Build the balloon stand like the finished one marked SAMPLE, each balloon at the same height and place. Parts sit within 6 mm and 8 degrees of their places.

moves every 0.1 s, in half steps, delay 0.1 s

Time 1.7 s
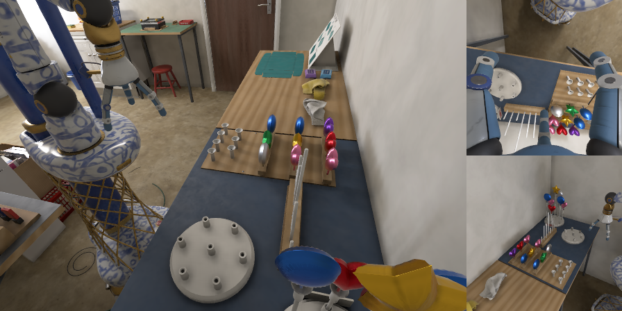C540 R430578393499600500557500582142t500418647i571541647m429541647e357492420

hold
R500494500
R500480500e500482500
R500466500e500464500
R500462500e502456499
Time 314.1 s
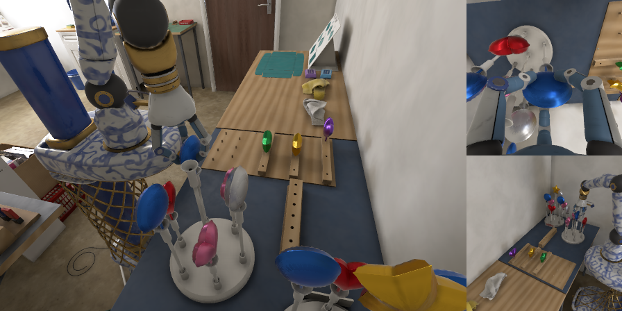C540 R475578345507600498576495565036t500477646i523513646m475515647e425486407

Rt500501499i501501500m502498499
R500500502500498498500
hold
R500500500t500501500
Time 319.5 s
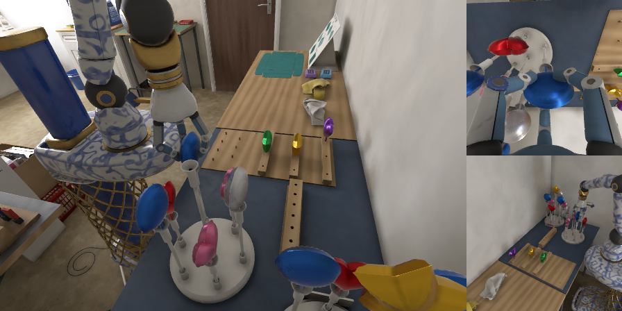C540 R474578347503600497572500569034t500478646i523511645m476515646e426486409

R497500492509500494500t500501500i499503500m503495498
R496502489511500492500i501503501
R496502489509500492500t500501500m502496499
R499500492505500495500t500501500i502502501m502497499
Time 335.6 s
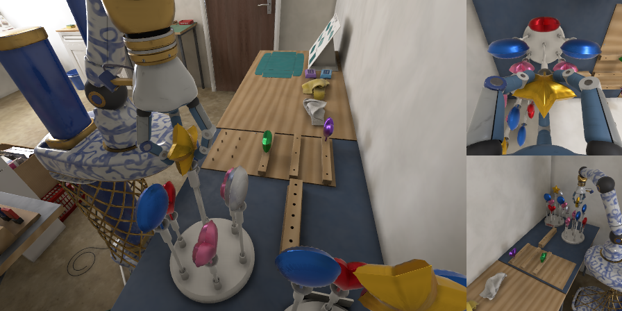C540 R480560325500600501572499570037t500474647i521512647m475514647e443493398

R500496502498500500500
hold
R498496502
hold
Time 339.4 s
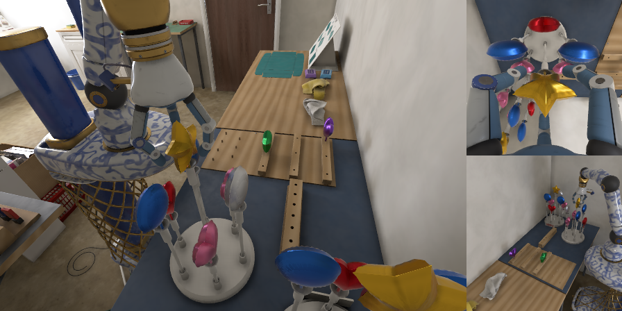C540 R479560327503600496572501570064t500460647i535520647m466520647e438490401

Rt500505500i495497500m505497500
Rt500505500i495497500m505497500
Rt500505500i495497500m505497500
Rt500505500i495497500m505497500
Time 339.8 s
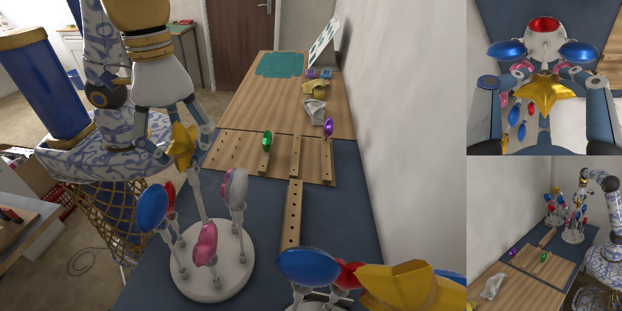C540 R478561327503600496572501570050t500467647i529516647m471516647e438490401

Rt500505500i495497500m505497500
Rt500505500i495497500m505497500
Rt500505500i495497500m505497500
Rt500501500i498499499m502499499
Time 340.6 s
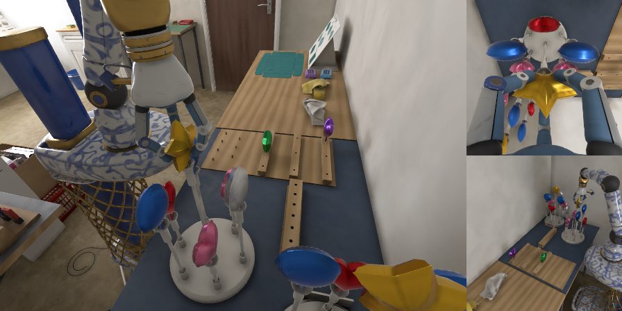C540 R479561327503600496572501570035t500474646i523513646m477513647e438490401

hold
Rt500505498i492496497m509495497
R503498493509500503500t500504499i494497498m506496498
R506498489515500503500t500502499i496498499m505497498
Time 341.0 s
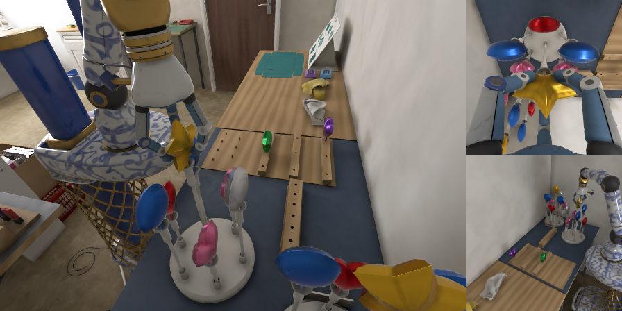C540 R479561327503600496572501570034t500475646i522512646m478513646e438490401

R509500484519500505500i497499499m504498498
R508500486519498505500t500501499m503498499
R504500491i498500499m502499499
R502500498504500501500t500501500
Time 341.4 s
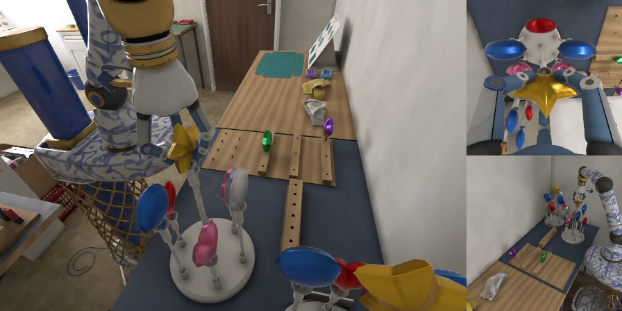C540 R480560325500600508571495570035t500474646i522512646m478512646e446495394

hold
R500500500t500501500i498500500
Ri499500500m502499500
hold
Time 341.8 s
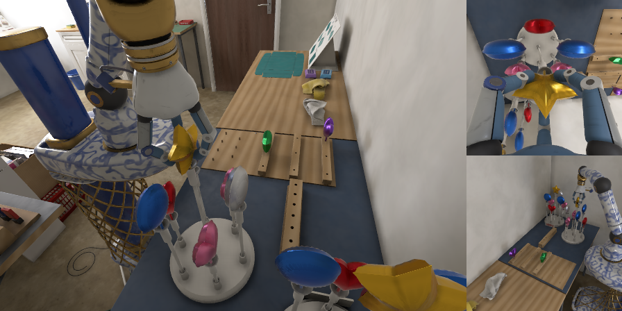C540 R480561325499600510572494570036t500474646i523513646m477513646e447496393

hold
hold
R500498500497500496500
R498498500495500493500
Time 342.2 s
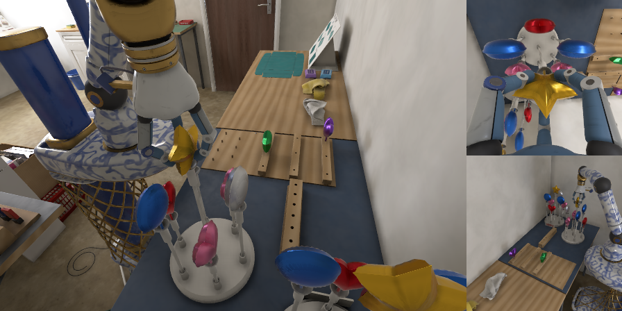C540 R480561324499600510572494570036t500474646i523513647m477513647e447496393

R496498503495500493500e489490516
R496498501495500493500
hold
R500498500
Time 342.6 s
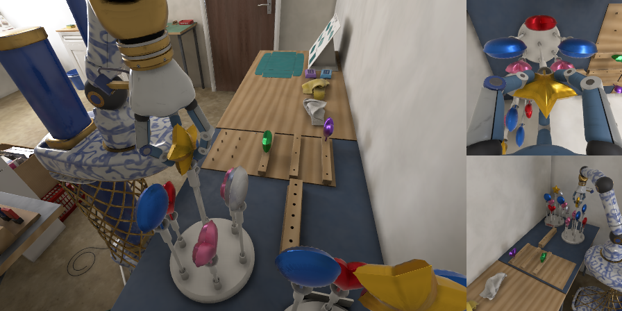C540 R480560325504600506571493570037t500474646i523513647m477513647e445494395

hold
hold
hold
Rt500501500m502499499
Rt500501500i499500500m501500500
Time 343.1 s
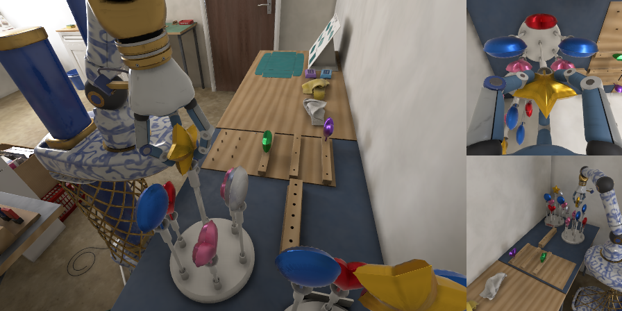C540 R480560325505600506571493570037t500474646i523513647m477513647e444494396

Rt500499500i501500500m499500500
Rt500498500i501501500m499501500
Ri501501500m499501500
hold
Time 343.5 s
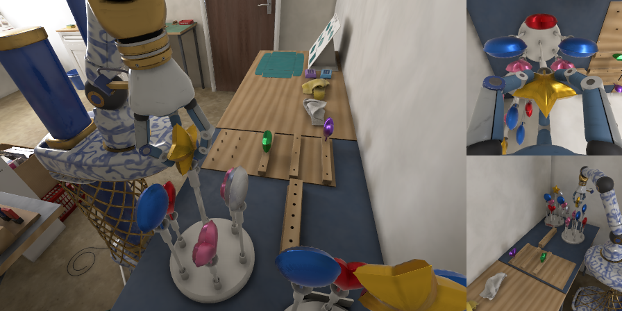C540 R480560325505600506571493570039t500473647i524513647m476514647e444494395

hold
hold
Rt500498500i502501500m498501500
Rt500493500i507504500m493504500
Rt500487500i512507500m488507500
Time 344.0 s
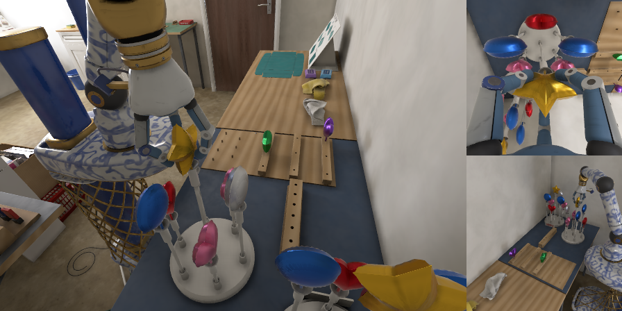C540 R480560325505600506571493570041t500472647i525514647m475514647e444494395

Rt500487500i512507500m488507499
Rt500491500
hold
hold
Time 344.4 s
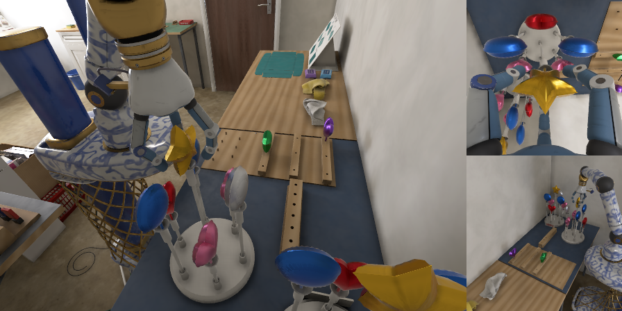C540 R480560325505600506571493570068t500458647i536521647m463521647e444494395

Rt500499500
hold
hold
hold
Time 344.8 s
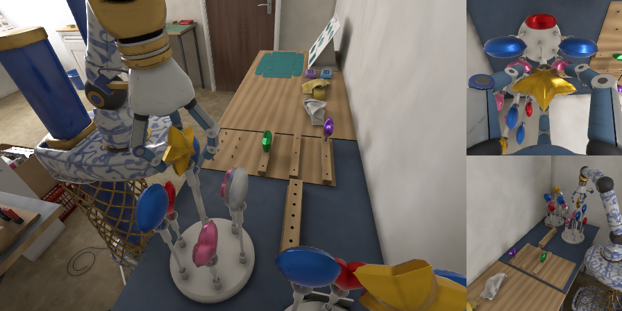C540 R480560325505600506571493570072t500456647i538522647m462522646e444494395

hold
hold
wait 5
R490502502496502501500t500505500i495498500m504498500
R482504503494502503500
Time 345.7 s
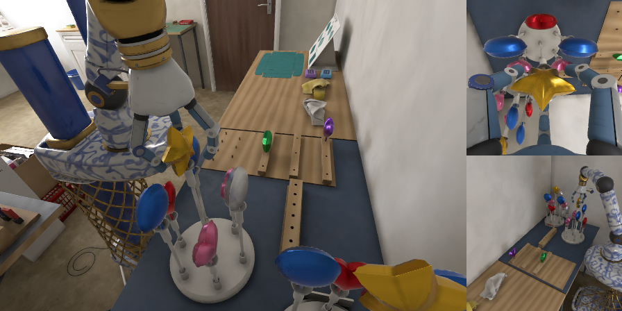C540 R480560325505600505571493570072t500456647i538522647m462522646e444494395

R486502502t500505500i495497500m504498500
Rt500505500i495497500m504498500
Rt500505500i495497500m504497500
Rt500505500i495497500m504497500
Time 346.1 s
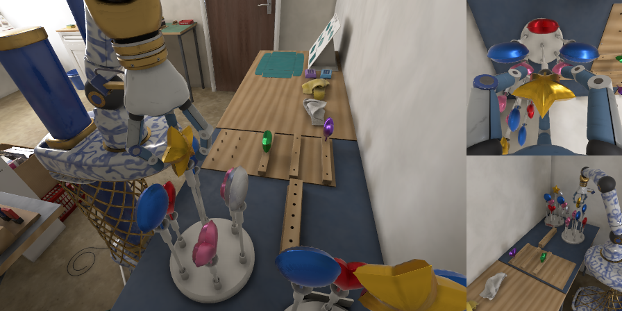C540 R478561325503600503572495569059t500463647i532519647m466520646e442493397

Rt500505500i495497500m504497500
Rt500505500i495497500m504498500
Rt500505500i495497500m504498500
Rt500505500i495497500m504498500
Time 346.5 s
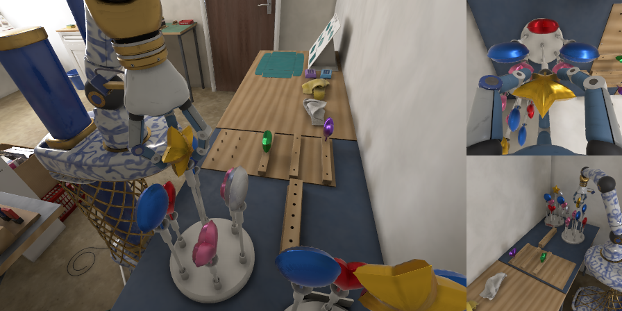C540 R478561325503600503572495569048t500468647i527516647m470517646e442493397

Rt500505500i495497500m504498500
Rt500505500i495497500m504498500
Rt500505500i495497500m504498500
Rt500501500i498499499m501499500
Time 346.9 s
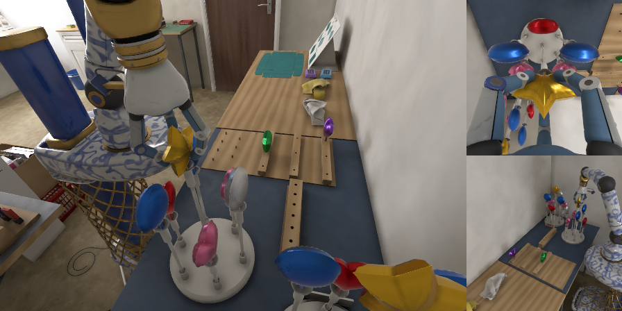C540 R478561325503600503572495569037t500474647i522513647m474515647e442493397

Rt500504498i494496497m506497498
Rt500507497i490494495m510494496
Rt500508497i490494495
hold
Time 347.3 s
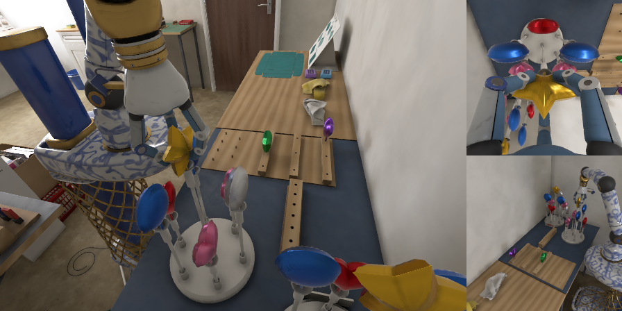C540 R478561325503600503572495569035t500476646i520511646m475514646e442493397

Rt500506498i492496497m508496497
R504498501497500505500t500504498i494498498m505497498
R511496502494500509500t500502499i496498499m504498499
R515496503492500514500i497499499m503499499
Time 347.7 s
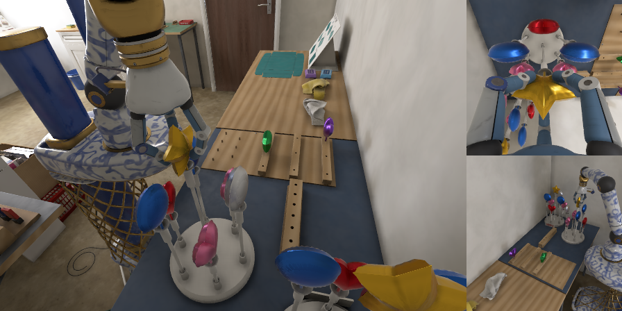C540 R478561325502600503572497569034t500476646i520511646m476514646e443493397

R513496504494500513500t500501499i498499499m502499499
R508498501t500501500
R502500500498500502500m501499500
Rt500501500i499500500
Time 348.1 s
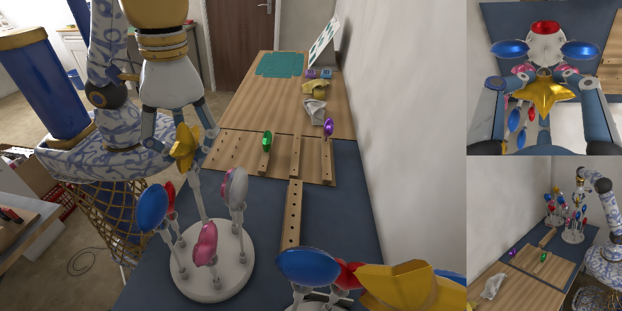C540 R480560325494600498572505570035t500475646i520512646m475514646e446494399

Rt500501500
Rm502500500
hold
R500500502499500496500
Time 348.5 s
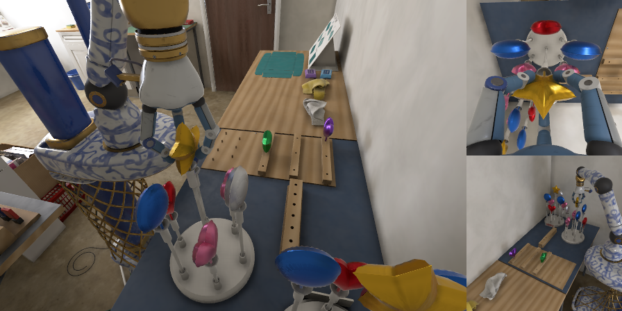C540 R480560325494600498572506570036t500475647i521512647m475515647e446494399

R498502502499500494500
Rm501499499
hold
hold
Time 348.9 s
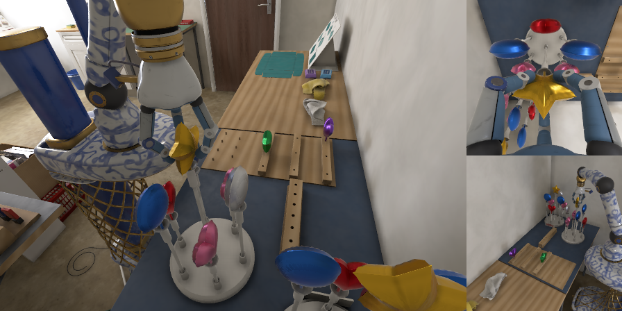C540 R480560325497600497572504570036t500475647i521512647m474515647e445493399

hold
R500498500
hold
R500498498504500499500
R500496498
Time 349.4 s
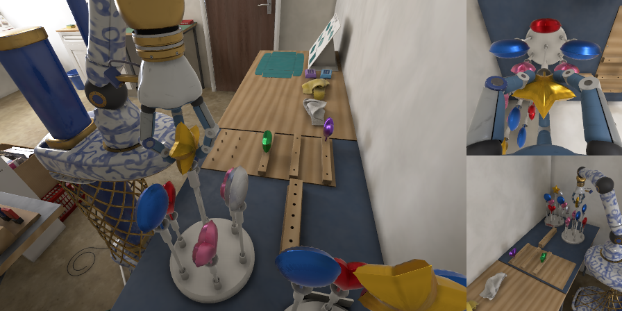C540 R480560326497600498572504570036t500475647i521512647m474515646e445493399

R500498498504500499500
hold
hold
hold
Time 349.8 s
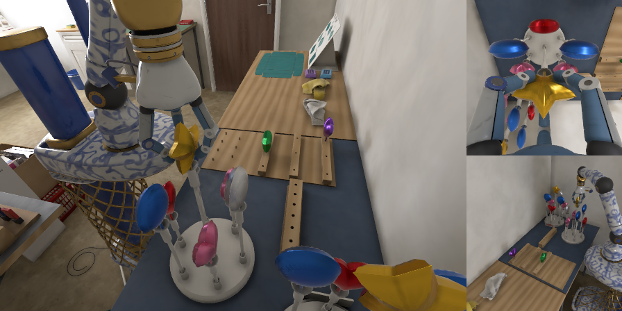C540 R480560325497600500572502570036t500475647i521512647m474515646e445494398

hold
R500498500
Rt500500499i499500500m501500500
Rt500499500i501500500m499500500
Ri501501500m499501500
Rt500498500i501501500m498501500
Rt500499500i501501500
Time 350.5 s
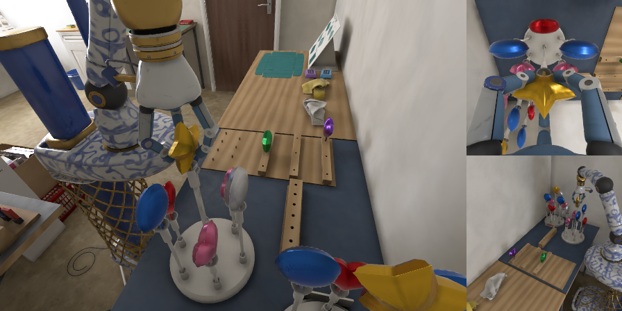C540 R480560325497600500572502570038t500474646i521513647m474515646e445494398

Rt500498500i502501500m499500500
Ri502501500m501499500
Rm503499500
Rm504498500
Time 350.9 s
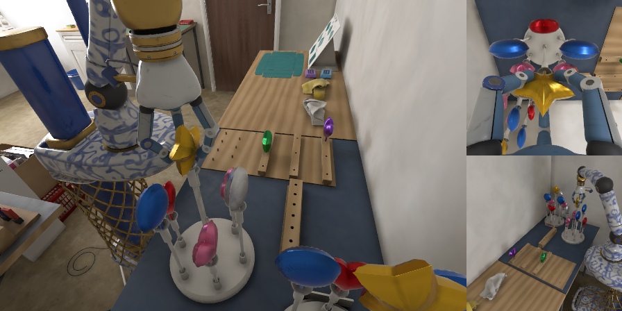C540 R480560325497600500572502570042t500472647i523514647m472516646e445494398

hold
hold
Ri501500500
Rt500493500i506503500m496502500
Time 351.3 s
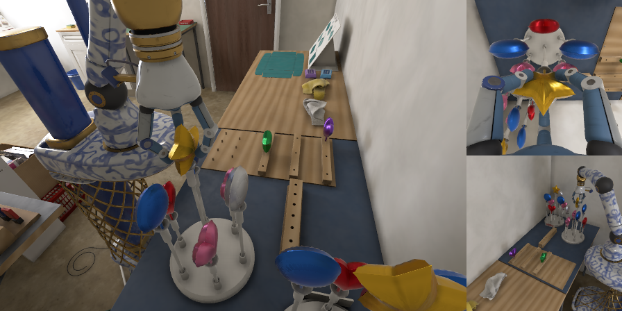C540 R480560325497600500572502570041t500472647i524514647m475515647e445494398

Rt500486500i512507500m489506500
Rt500484500i513508500m485508500
Rt500490500m490506500
hold
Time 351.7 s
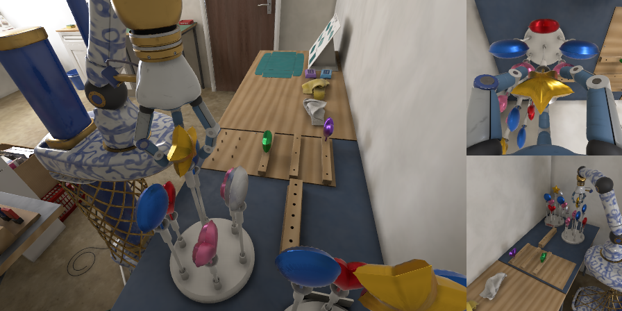C540 R480560325497600500572502570062t500460647i534519647m467519647e445494398

hold
hold
hold
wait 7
R495504495502498498500t500504500i497498500m503498500
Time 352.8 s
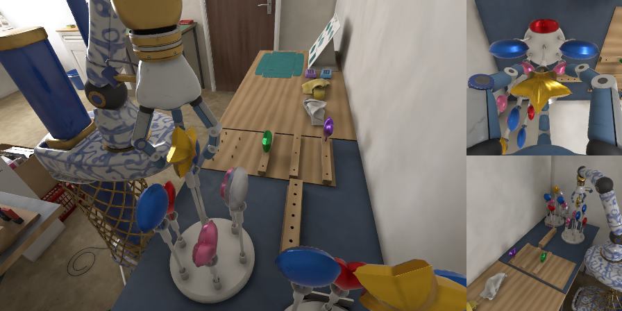C540 R480560325497600500572502570072t500456647i538522647m462522647e445494398

R492506491502496498500t500505500i495497500m505497500
R493504493502496498500t500505500
Rt500505500i495497500m505497500
Rt500505500i495497500m505497500
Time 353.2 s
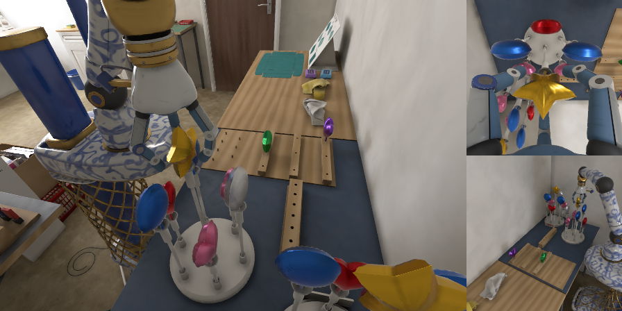C540 R479561324498600501570500571064t500460647i535520647m465520647e445494397

Rt500505500i495497500m505497500
Rt500505500i495497500m505497500
Rt500505500i495497500m505497500
Rt500505500i495497500m505497500
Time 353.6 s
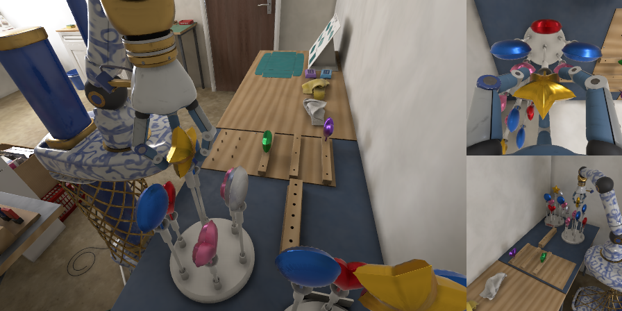C540 R479561324499600501570500571050t500467647i529516647m472516647e445494397

Rt500505500i495497500m505497500
Rt500505500i495497500m505497500
Rt500505500i495497500m505497500
Rt500503500i497498500m501500500
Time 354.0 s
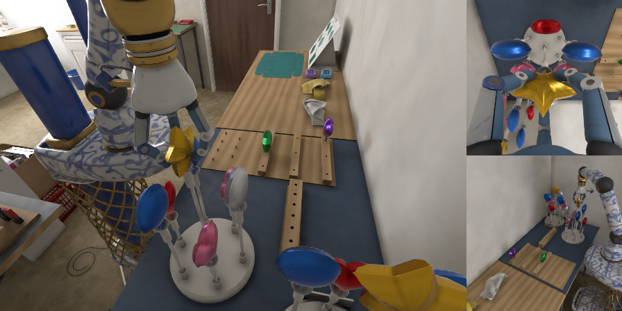C540 R479561324499600501570500571038t500472647i524514647m476513647e445494397

Rt500503499i495497498m505497498
Rt500506497i490495495m510494495
hold
Rt500505498i493496497m508496497
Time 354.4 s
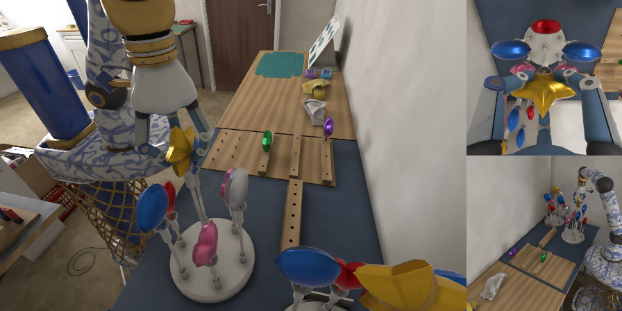C540 R479561324499600501570500571036t500474647i522513647m477513647e445494397

hold
Rt500504499i495497498m506497498
R505498503496500501500t500503500i496498499m504498499
R507498505491500504500t500502499i497499499
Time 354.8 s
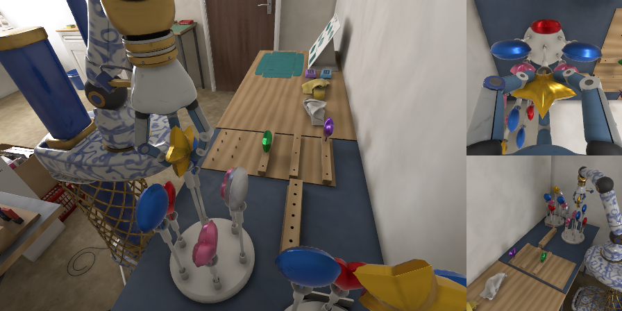C540 R479561324499600501570500571035t500474646i522512646m478512646e445494397

R510498508489500504500
R510496508489500504500t500502499i497499499m503498499
R505498505492500501500t500501500i498499499m503499499
Rm502499499
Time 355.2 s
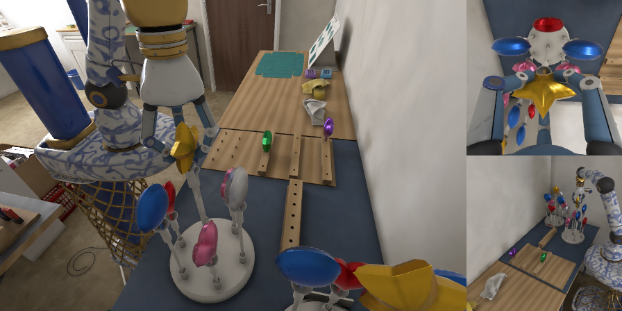C540 R481560325496600494570507571035t500474646i522512647m478513647e444493400

hold
Ri498500500
R500498500i499500500
R498498498501500496500m502499500
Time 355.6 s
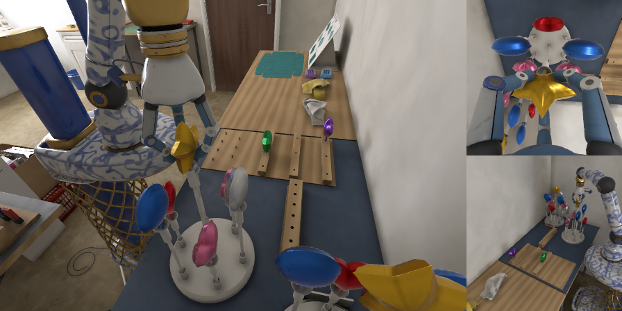C540 R481560326496600493570508571036t500473647i522513647m477513646e443492401

R498496498503500491500
R498496498501500492500t500501500
R498498500m502499499
hold
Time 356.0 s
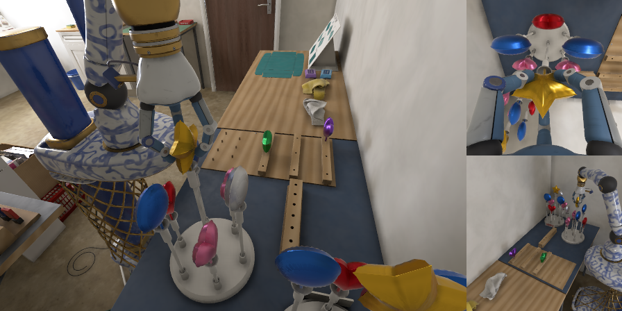C540 R481560325501600493570504571037t500473647i523513647m477513647e441491401

hold
hold
R498502498506500497500
R497504496508500497500
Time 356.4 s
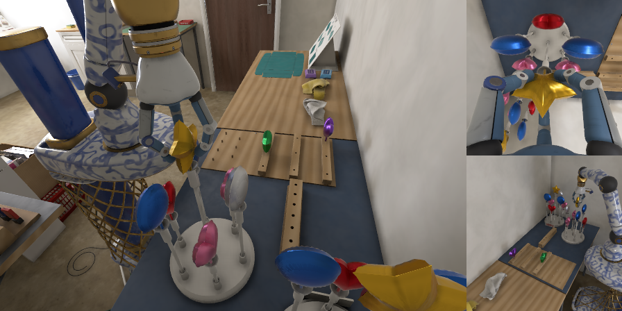C540 R481560325501600493570504571037t500473647i523513647m477513647e441491401

R497502496506500497500
hold
hold
hold
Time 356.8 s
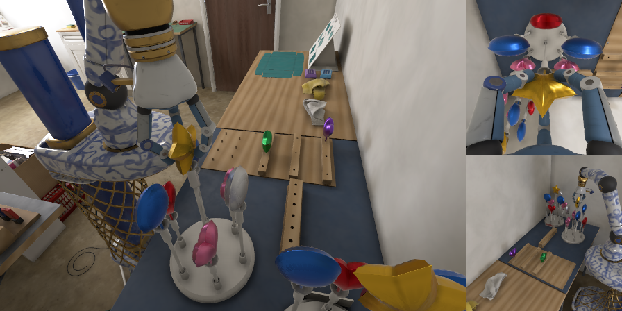C540 R480560325503600497570500571037t500473647i523513647m477513647e441492399

Rm501499500
Rt500501500i499500500
Rt500499500i501500500m499500500
Rt500498500i501501500m499501500
Ri501501500
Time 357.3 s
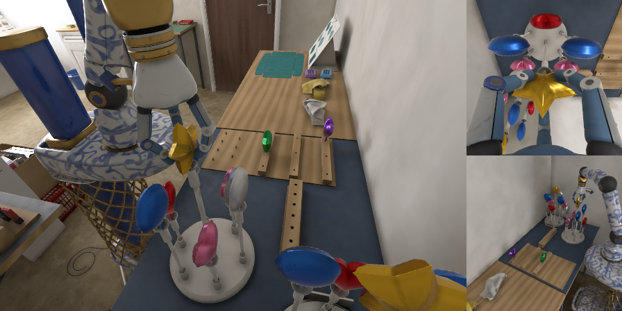C540 R480560325503600497570500571037t500473647i523513647m476513647e441492399

hold
Ri501500500
Ri501500500
Rt500501500
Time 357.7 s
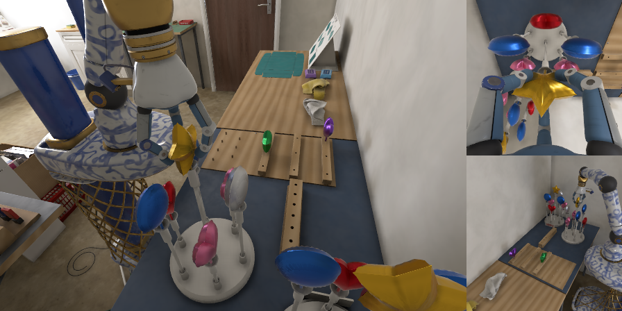C540 R480560325503600497570500571040t500471647i524514647m476514647e441492399

hold
hold
Rt500499500i501501500m499501500
Rt500493500i506504500m494503500
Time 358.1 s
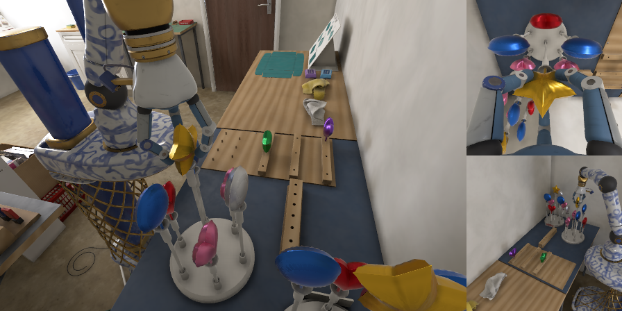C540 R480560325503600497570500571040t500472647i524514647m476514647e441492399

Rt500487500i511506500m489506500
Rt500486500i512507500m488507500
hold
hold
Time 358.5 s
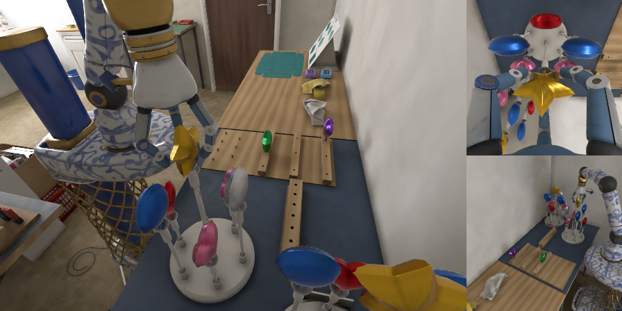C540 R480560325503600497570500571061t500461647i533519647m467519647e441492399

hold
hold
hold
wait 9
R501500496503496504500t500505500i495497500m505497500
